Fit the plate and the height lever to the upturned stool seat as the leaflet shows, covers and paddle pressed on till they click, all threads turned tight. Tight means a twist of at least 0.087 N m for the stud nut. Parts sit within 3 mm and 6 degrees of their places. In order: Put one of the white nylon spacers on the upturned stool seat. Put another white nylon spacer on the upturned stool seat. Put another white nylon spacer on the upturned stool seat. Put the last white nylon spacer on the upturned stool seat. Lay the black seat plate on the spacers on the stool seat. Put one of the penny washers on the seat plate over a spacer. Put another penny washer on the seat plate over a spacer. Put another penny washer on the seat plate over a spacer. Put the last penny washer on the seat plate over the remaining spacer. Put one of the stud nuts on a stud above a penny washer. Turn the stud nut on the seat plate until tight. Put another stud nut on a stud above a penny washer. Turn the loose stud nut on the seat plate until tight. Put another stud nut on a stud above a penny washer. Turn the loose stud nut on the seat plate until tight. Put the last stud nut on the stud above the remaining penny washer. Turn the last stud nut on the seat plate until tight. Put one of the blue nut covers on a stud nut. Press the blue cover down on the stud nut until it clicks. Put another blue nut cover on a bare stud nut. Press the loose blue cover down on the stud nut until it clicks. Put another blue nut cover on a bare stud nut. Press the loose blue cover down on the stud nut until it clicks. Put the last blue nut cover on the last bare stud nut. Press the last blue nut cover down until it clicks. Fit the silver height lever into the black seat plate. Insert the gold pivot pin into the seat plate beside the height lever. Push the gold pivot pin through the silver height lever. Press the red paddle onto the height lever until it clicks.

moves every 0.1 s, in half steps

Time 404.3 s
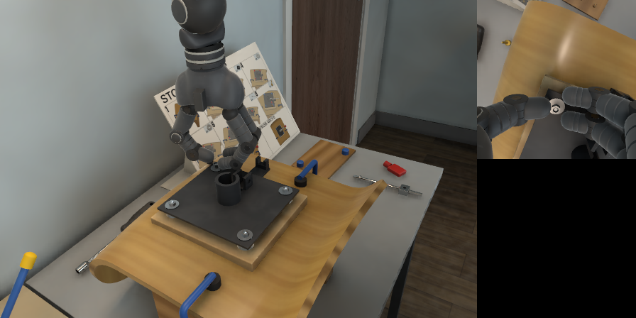C533 R485599401500600500598500482011t500482659i515515660m485516660e582457416

R497496498500400500500
R498496496497400501500
R498496496497400501500e480476466
R498496496499398502500
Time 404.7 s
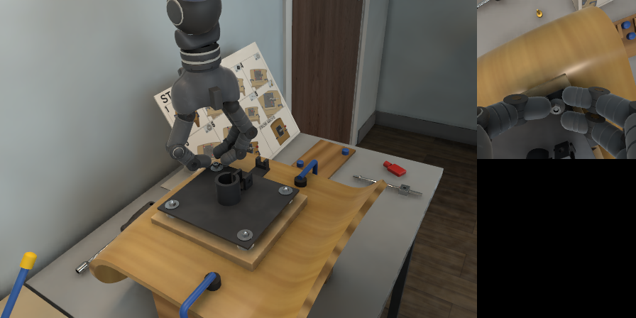C533 R483599401501600499584500554011t500482659i515515660m485516660e578451408

R498496492500398500500
R501498491500400500500
R501496494499400502500
R503496495497398501500
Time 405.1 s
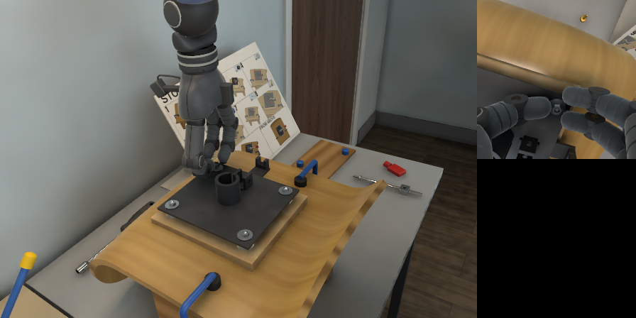C533 R483599399500600500524500597011t500482659i515515660m485516660e575445399

R502496492498398499500
R501496494500424500500e480486466
R502496497499466502500
hold
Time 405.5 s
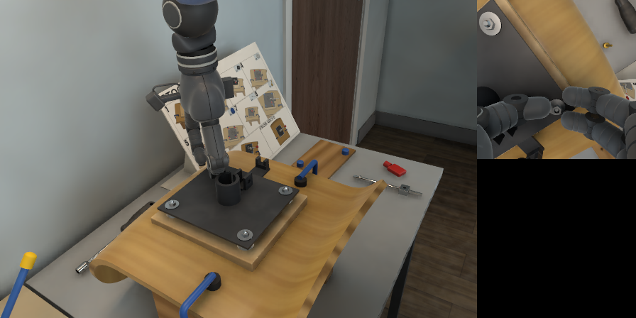C533 R483599398501600500472500596011t500482659i515515660m485516660e572441392

R504496500500500500500
hold
Rt500501500m500499500
Rt500506500i500496501m500495500
